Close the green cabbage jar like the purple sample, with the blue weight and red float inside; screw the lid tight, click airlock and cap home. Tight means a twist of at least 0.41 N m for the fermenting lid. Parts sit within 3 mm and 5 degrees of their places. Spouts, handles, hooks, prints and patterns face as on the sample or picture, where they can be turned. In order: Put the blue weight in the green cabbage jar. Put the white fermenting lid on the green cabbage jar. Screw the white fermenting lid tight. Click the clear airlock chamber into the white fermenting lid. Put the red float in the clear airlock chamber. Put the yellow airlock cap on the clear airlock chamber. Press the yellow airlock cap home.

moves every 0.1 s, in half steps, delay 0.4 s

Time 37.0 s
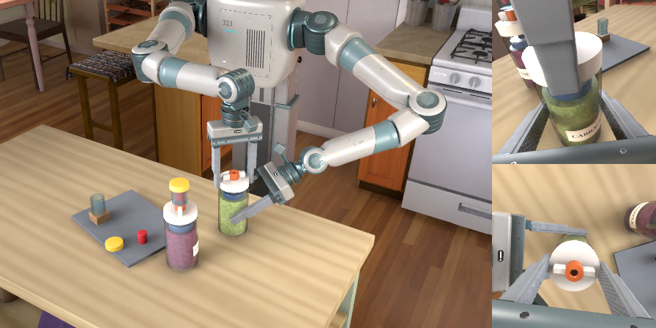C530 R497687537500600500400500498078e439627600 L492709536416547473470500595079e626650578

R497498503501588499500
R497498503500554500500
R499498501500530500500
hold
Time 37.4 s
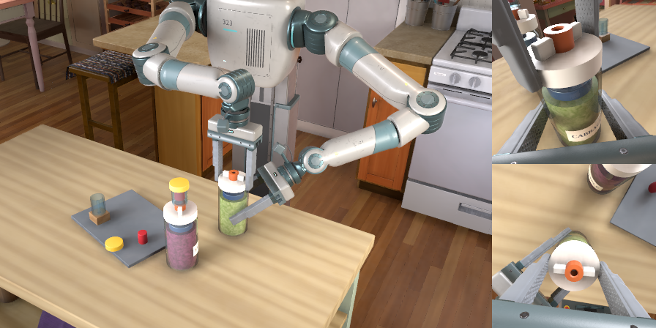C530 R497687537500600500420500560078e439630600 L492709536415546474470500596079e626649578

hold
hold
hold
R499498501500504500518 L500504503500496497507
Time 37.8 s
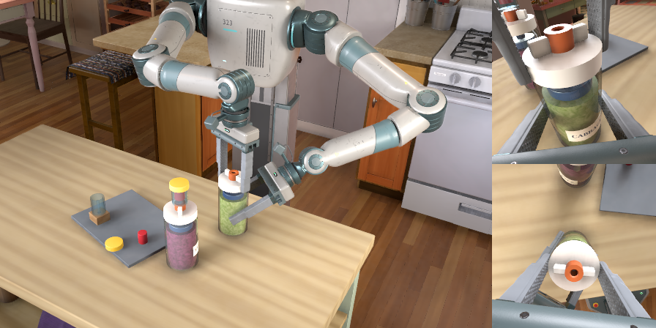C530 R497687537500600500434500575078e440630600 L492709536415546475471500596079e626648577

hold
hold
hold
R497494503
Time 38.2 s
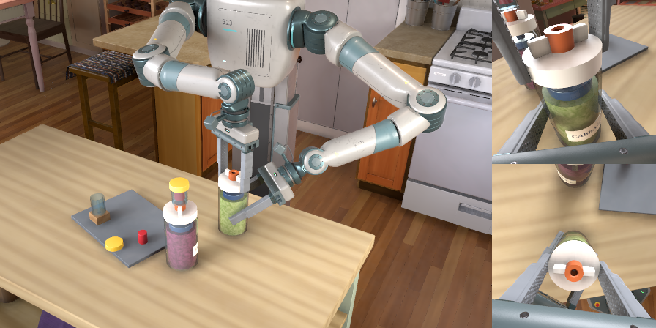C530 R497687537500600500435500576096e440630600 L492709536415546474470500596079e626649578

R497474503
R497448503
R494428503499498501500e501446499
R489418506496494504500e494430500
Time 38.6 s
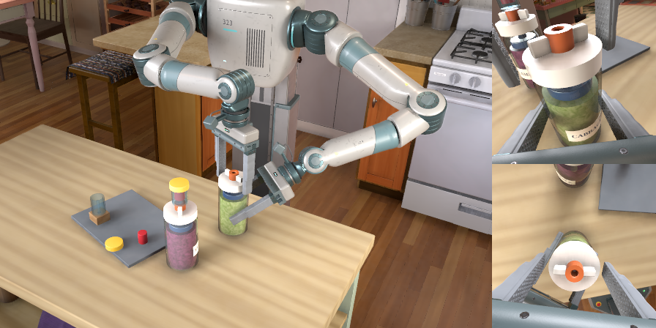C530 R497687537500600501436499577096e440630600 L492709536416546473470500595079e626650578

R469426506491490508500e477438503
R446442511489484511500
R412464517484478516500
R383480521480474520500
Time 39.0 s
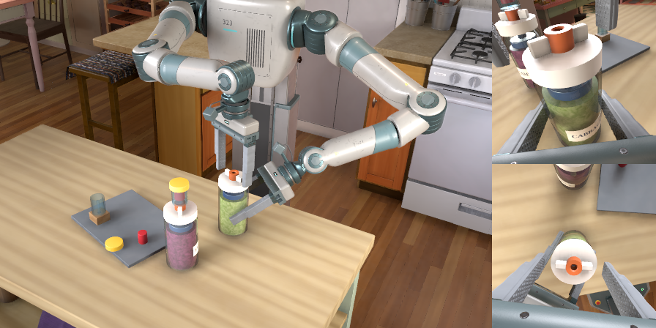C530 R496678537499600500436500576096e439623600 L492709536416546473470500595079e626650578

R363496524474470523500
R354506527473468524497
R353518528472466523500
R354524529470466521497
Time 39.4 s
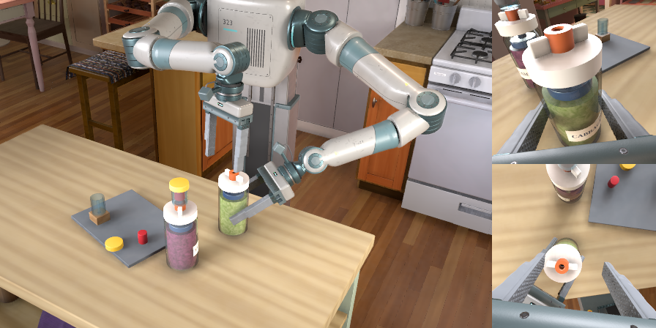C530 R486671539492599492428500570096e428617602 L492709536416546473470500595079e626650578

R357530529469466520500
R359534531469466520497
R363540532467466518500
R366544532467466515497
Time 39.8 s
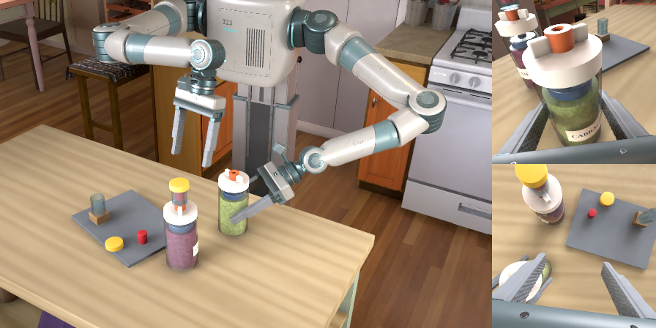C530 R463673542483595474417501556090e406618609 L492709536416546473470500595079e626650578

R368550535466466514500
R371552535466466511497
R374556535466466511500e379558645
R377558532465466510497e391556654
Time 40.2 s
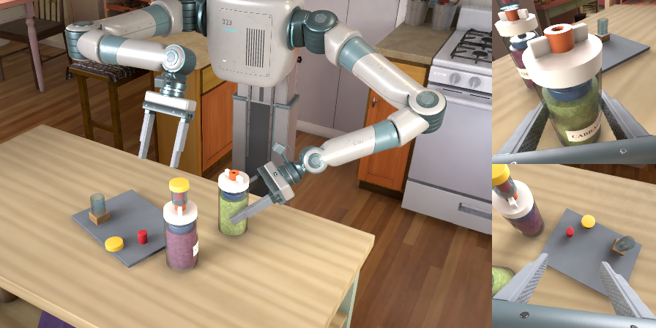C530 R442679546481587455408500540084e384622623 L492709536416547473470500595079e626650578

R385562527465468507500e406560655
R394562518466470506497e423556647
R418556505470474504500
R442546496477480503497
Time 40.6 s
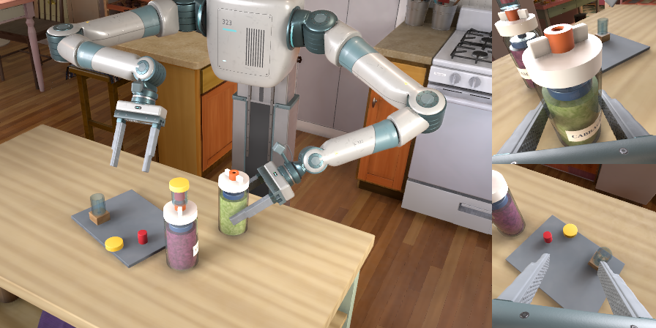C530 R422688551485576437403500523078e364631645 L492709536416547473470500595079e626650578

R469530491486486503500
R484516493493492501497
hold
R497500500500500500497
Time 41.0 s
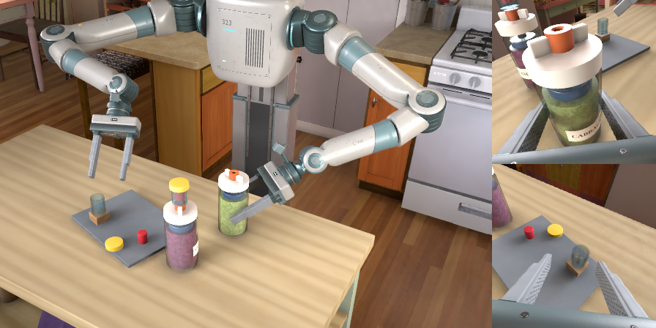C530 R408697552494564424400500508072e355639664 L492709536416547473470500595079e626650578

hold
hold
R500512483
R499526465497500500500
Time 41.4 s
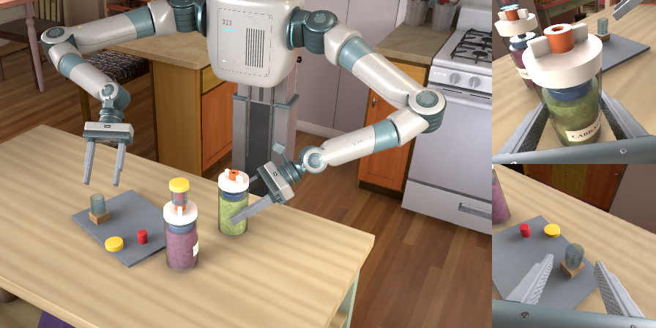C530 R406699551496562422400500505066e354640667 L492709536416547473470500595079e626650578

R499538450
R499542445e526526458
R497538449e524520459
R499532456
R497530463
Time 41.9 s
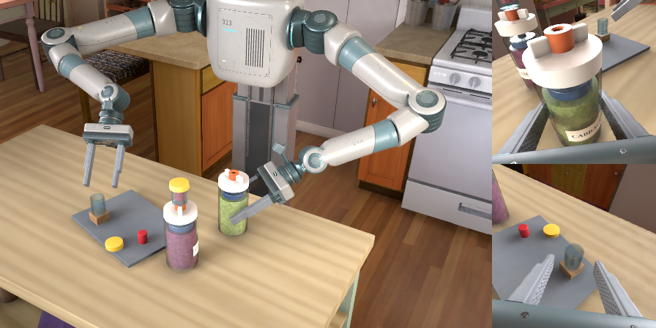C530 R406702547496562422400500505066e355643664 L492709536416547473470500595079e626650578

R499526467
R497518477
hold
hold
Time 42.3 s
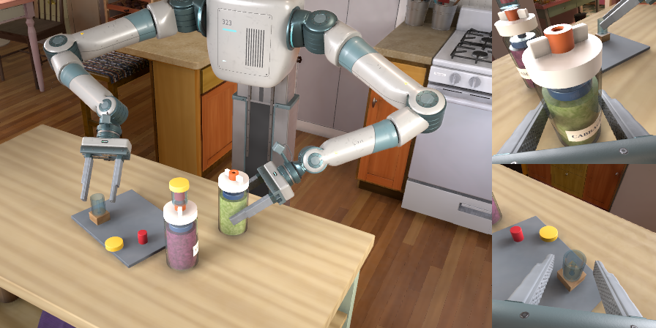C530 R406707540496562421400500505066e359645659 L492709536416547473470500595079e626650578

hold
hold
R500498503500500500460
R500498503500500500460
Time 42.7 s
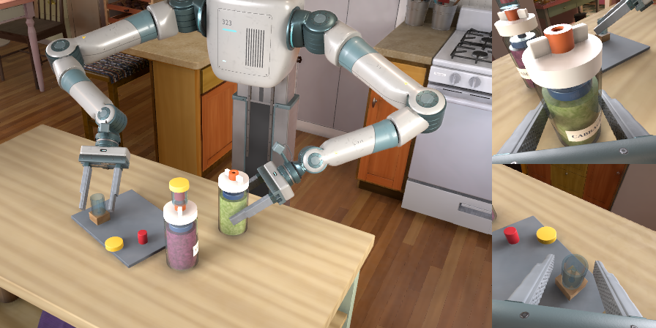C530 R406710537496561421400500505066e360647657 L492709536416547473470500595079e626650578

R500498503500500500460
R499498501500500500490
R500498500500500500490
R500498500500500500490
R501498501
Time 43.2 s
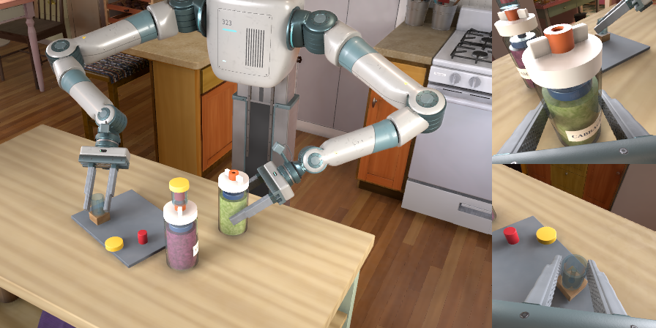C530 R406710537496562421400500505036e360647657 L492709536416547473470500595079e626650578

hold
R500498503
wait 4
R500474503
R501446501e494464494
R511420500500496500500
R527406501500490500500
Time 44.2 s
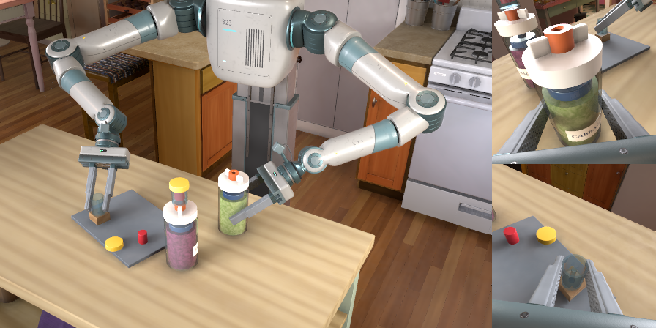C530 R406710537496562421400500505036e360647657 L492709536416547473470500595079e626650578

R557402500500484500500
R583400499500480500500e509436466
R610406497500478500500
R627414497501476499500
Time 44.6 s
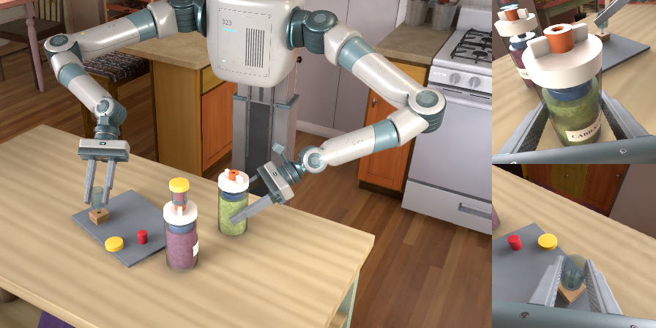C530 R408699536498561421400500503036e359641656 L492709536416547473470500595079e626650578

R636424497501476499500e535456439
R641430497500476500500e541458434
R644434497500476500500e548460429
R646440499500474500500e552460428
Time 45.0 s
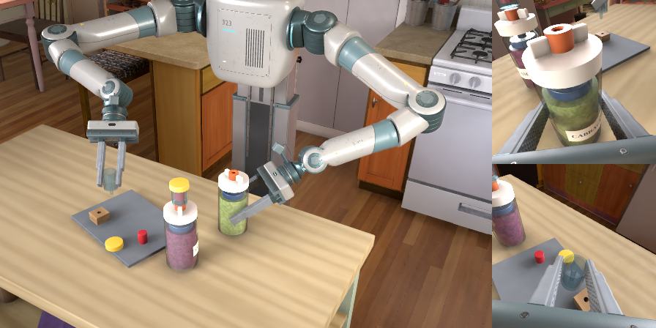C530 R424685536507562422400500491036e360632651 L492709536416547473470500595079e626650578

R647442498500474500500e557460427
R648444499500474500500e561466428
R650448498499476499500e567468428
R651452499499476499500e572472428
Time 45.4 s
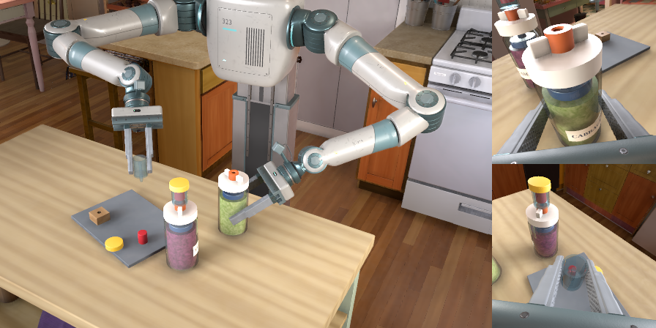C530 R443676535515562423402500480036e367626641 L492709536416547473470500595079e626649578

R651458499499476499500e577474429
R651462499500476500500e581476431
R647470500500476500500e582480435
R637480502500478500500e584488439
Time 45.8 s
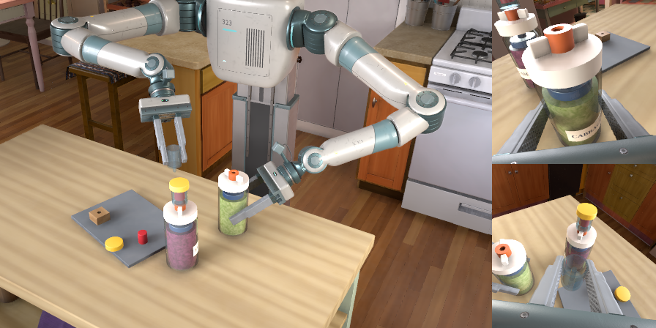C530 R469668534527562426406500466036e377620629 L492709536416547473470500595079e626650578

R609494502500482500500e567500453
R578508502499486499500e545508469
R544510502499490499500e525512483
R521508501
